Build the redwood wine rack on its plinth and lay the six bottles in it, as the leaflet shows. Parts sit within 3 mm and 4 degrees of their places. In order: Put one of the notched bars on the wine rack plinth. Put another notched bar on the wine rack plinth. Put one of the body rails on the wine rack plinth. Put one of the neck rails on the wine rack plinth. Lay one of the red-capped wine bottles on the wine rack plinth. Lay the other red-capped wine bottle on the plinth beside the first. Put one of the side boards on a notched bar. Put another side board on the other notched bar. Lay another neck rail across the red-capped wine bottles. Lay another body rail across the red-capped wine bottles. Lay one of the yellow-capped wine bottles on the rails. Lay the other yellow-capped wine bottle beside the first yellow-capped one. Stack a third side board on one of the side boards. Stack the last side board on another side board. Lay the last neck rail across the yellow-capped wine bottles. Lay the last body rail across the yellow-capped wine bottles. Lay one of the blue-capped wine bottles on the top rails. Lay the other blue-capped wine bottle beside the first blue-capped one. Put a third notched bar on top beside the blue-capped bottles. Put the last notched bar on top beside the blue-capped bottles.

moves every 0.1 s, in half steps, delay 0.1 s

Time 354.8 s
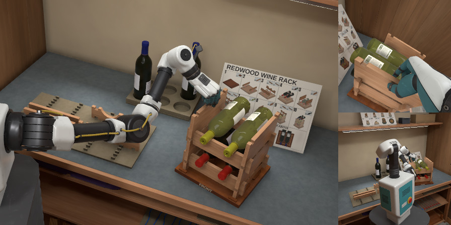C538 R568744587520597511584489446005t517532624i516559626m507545563r490543556l478540554e496741539

Rt500497500
Rt499499500i500503500m500500503r500500503l501499502
Rt499499500i500503500m500499506r500500504l501498503
Rm500499504r500499503l501499504
Rt499499500m499499506r500498506
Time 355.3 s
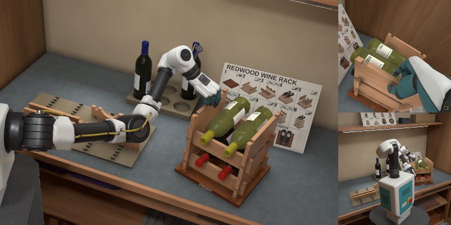C538 R568744587520597511584489446011t516529624i515565626m507544567r490543559l479539557e496741539

Rm499499505r500499504
Rt499500500m500500505l500500501
Rr500500502l500500501
Rm500500502
hold
R498492496r500499501
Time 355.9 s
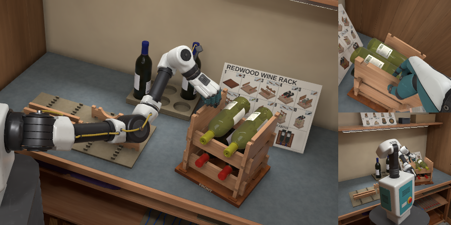C538 R568744587520597511584489446011t515528624i515566626m506543574r490541565l479539559e496741539

R498478496
R497460498r500499501
R493454503500496500500
R487456508498490499500
R478470514497480498500
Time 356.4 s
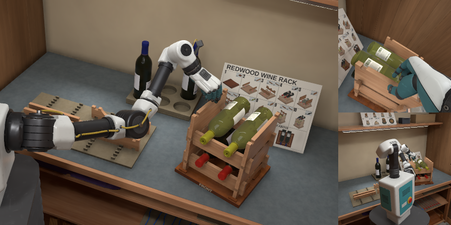C538 R568738588520597511584489448011t515528624i515566626m506543574r490540566l479539559e495738542

R471478522496470499500
R467488528494462498500
R462492532494458498500
R457498531494458498500
R453502531494458501500
